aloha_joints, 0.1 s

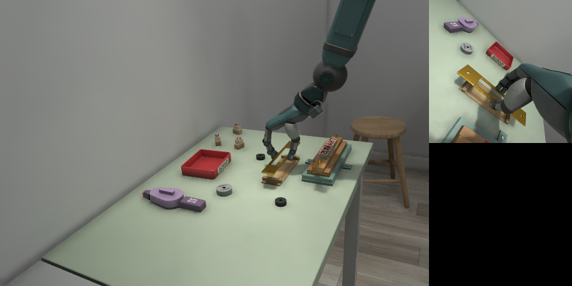R joints 72 38 123 -18 3, 234 -472 48, 3 1 -100, 27 -96 0, 26, tips 15 25 124, 21 66 125, 4 66 126. Torso joints 651. Base. Camera 960 69 473, -62 -68 -39, -71 70 -10
[1.252, 0.662, 2.152, -0.320, 0.051, 0.27, 0.015, 0.025, 0.124, 0.021, 0.066, 0.125, 0.004, 0.066, 0.126, 0.651, 0.000, 0.000, 0.000]

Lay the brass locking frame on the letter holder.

[1.208, 0.554, 2.206, -0.265, 0.052, 0.12, 0.018, 0.051, 0.116, 0.020, 0.049, 0.120, 0.004, 0.058, 0.122, 0.651, 0.000, 0.000, 0.000]
